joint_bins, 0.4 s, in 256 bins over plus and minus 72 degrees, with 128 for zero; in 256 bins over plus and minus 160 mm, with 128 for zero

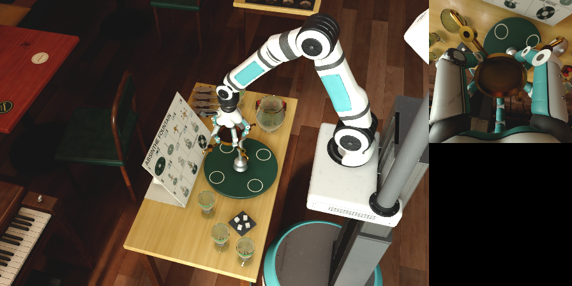R joints 10 22 120 0 38 118, 501 -78 324, 0 0 -100, -63 -78 0, 91, tips 0 -53 146, 51 -16 146, 32 43 146, -32 44 146, -51 -16 146. Torso joints 853. Base. Camera 204 952 1609, 21 -59 -78, -96 -27 -5

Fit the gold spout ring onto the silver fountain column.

144 130 130 127 124 118 123 128 128 128 128 127 128 129 127 128 127 127 128 128 128 128 128 128 128 128
